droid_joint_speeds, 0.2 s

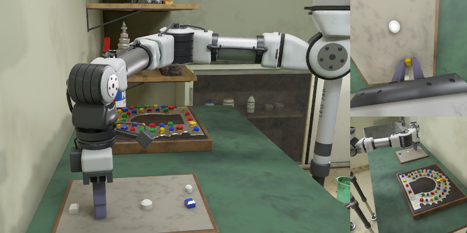R joints 27 93 -96 90 92 -85 62, 771 173 31, 0 -1 -100, -2 100 -1, 20. Torso joints 595. Base. Camera 743 753 364, -17 -94 -28, -98 18 1

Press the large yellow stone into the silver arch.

[0.00, 0.00, 0.00, 0.00, 0.00, 0.00, 0.00, 1.00, 0.000, 0.000, 0.000, 0.00]
